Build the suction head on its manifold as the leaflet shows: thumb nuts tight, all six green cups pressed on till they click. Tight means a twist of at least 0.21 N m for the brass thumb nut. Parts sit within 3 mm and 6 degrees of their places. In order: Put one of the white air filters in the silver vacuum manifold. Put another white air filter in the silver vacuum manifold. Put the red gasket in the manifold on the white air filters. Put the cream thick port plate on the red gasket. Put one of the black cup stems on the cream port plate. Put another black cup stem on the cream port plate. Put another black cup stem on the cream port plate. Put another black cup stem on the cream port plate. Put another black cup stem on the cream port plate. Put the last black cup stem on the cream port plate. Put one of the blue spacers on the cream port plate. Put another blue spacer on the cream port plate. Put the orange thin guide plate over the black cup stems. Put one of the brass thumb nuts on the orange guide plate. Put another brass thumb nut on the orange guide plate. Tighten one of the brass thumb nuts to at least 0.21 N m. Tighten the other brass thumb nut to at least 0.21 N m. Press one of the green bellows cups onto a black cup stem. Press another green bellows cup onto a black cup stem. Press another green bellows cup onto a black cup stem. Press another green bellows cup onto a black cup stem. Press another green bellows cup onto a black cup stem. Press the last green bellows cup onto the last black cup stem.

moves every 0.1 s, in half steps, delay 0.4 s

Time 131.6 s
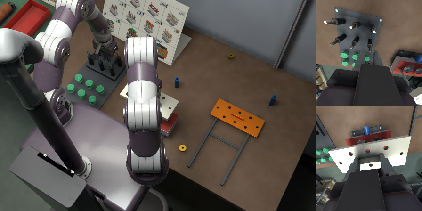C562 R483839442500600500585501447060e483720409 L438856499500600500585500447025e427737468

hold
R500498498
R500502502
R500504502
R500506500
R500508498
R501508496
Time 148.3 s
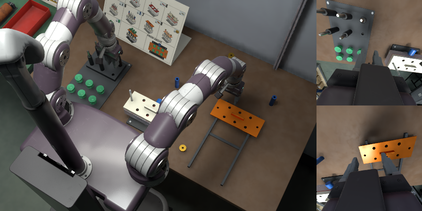C562 R565869454500600500585500448070e533763415 L442851491501600499585499447025e430731462

L478506518
L493500505
hold
hold
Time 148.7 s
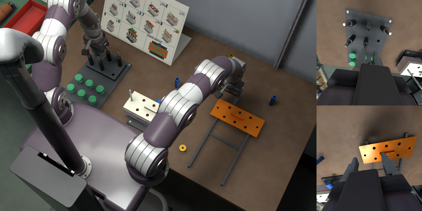C562 R565869454500600500585500448070e533763415 L427856505501600499585499447025e418738472

hold
hold
hold
hold
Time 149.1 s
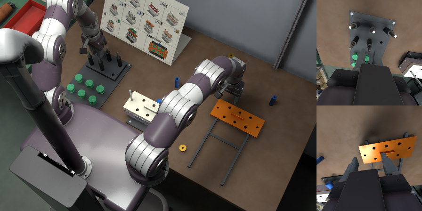C562 R565869454500600500585500448070e533763415 L426856506500600500585500447025e418739472

L501498496
hold
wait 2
L501506496
L501514496
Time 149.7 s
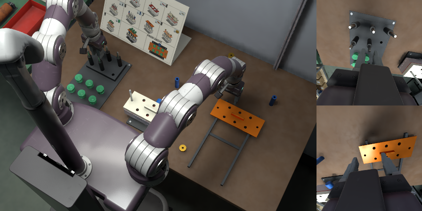C562 R565869454500600500585500448070e533763415 L426856506500600500585500447025e418739472

L501532496
L500544498
L498542498
L498530498
L498514498
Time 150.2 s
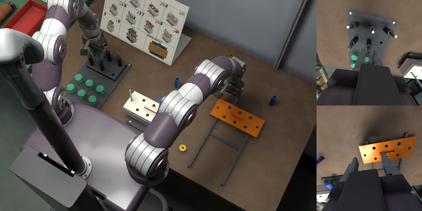C562 R565869454500600500585500448070e533763415 L426858506500600500585500447025e418740472

hold
hold
hold
hold
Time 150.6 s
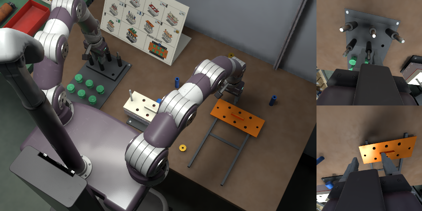C562 R565869454500600500585500448070e533763415 L426867506500600500585500447025e419747475

L500498500500500500475
hold
hold
hold
hold
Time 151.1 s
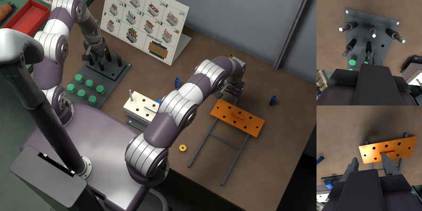C562 R565869454500600500585500448070e533763415 L426867506500600500585500447025e419748475

hold
L501486496
L500468498
L514450485
L535444463
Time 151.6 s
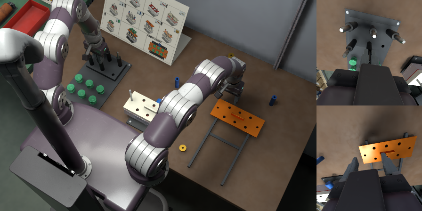C562 R565869454500600500585500448070e533763415 L426867506500600500585500447009e419748475

L556446441
L570456427
L577462421
L579466421
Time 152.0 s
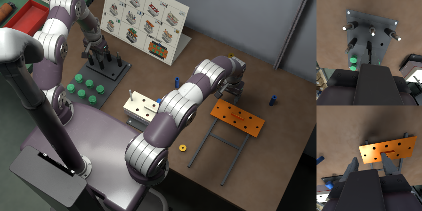C562 R565869454500600500585500448070e533763415 L427861505500600500585500447009e419742473

L578466419498500500500
L578466419
L578468419
L580472419
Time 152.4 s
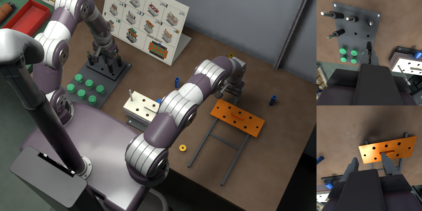C562 R565869454500600500585500448070e533763415 L441852491500600501585501447009e429732463

L580480419
L580490418
L580496419
L577498421
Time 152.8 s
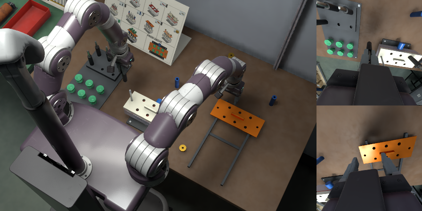C562 R565869454500600500585500448070e533763415 L460844473500600501585501447009e442724448

L567500431
L551504446
L530506466
L512504484
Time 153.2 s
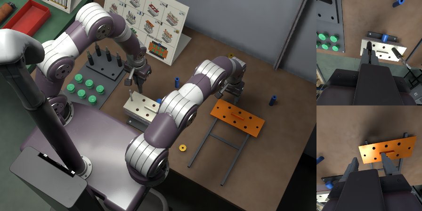C562 R565869454500600500585500448070e533763415 L477842456499600501585501447009e452724436

L501500496
hold
hold
hold
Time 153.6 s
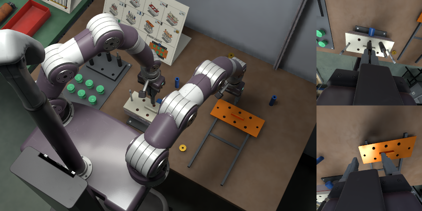C562 R565869454500600500585500448070e533763415 L487843447500600500585500447009e456725432

hold
hold
L496498501
hold
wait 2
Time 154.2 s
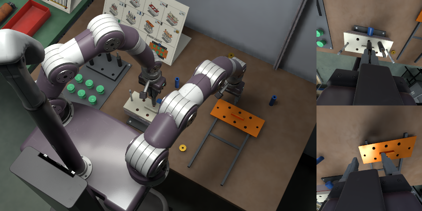C562 R565869454500600500585500448070e533763415 L487843446500600500585500447009e456725431

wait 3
L496500499
L496506499
L496510499
L496510499500500498500
L498508500
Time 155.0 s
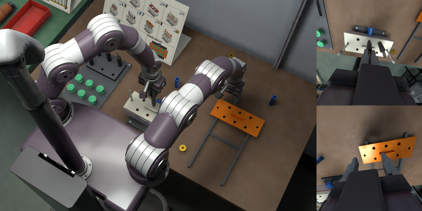C562 R565869454500600500585500448070e533763415 L487843446500600500585500447009e456725432

L496510499
L496510499
L498510500
L498510500
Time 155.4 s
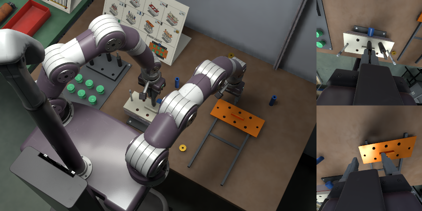C562 R565869454500600500585500448070e533763415 L487845446501600500585499447009e457727432

L498510500
L496506499
hold
hold
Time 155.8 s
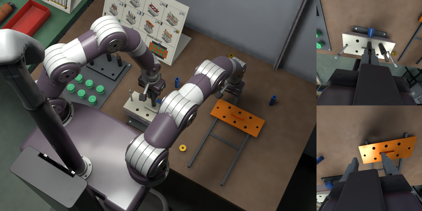C562 R565869454500600500585500448070e533763415 L487848447501600500585499447009e458728433

L496500499500500500516
hold
hold
hold
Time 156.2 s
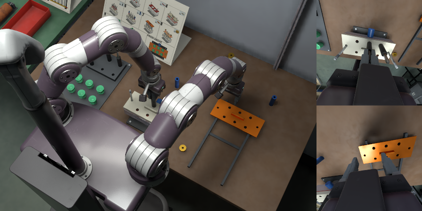C562 R565869454500600500585500448070e533763415 L487849447501600500585499447009e459729433

L498498498
hold
L498496500
L498484500
L498470500
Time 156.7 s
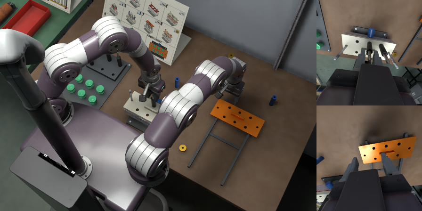C562 R565869454500600500585500448070e533763415 L487849447501600500585499447025e459730433

L498454500
L493448505
L472458523
L449476544
